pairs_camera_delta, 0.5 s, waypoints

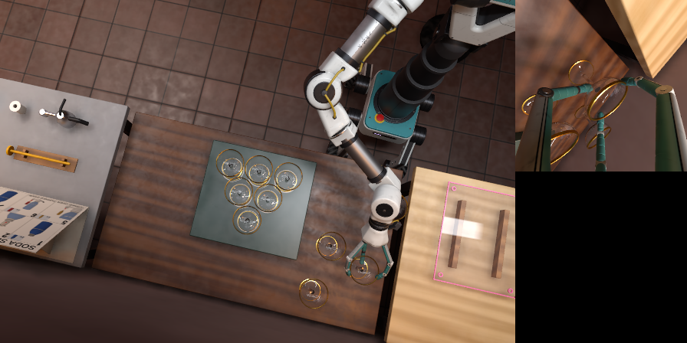R 341 314 1384, -7 78 62, -9 61 -78, 73, tips 0 -28 199, 44 24 200, -44 24 200. Base. Camera 1517, -1 -17 -99

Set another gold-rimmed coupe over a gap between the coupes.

position x=-26 y=-25 z=-122 rotation rx=+0.4 ry=+1.0 rz=+5.4 grip=-15 thumb thumb_x=+0 thumb_y=+1 thumb_z=+0 index index_x=-9 index_y=-2 index_z=+0 middle middle_x=+9 middle_y=-3 middle_z=-1 | base forward=+0 left=+0 turn_left=+0.0
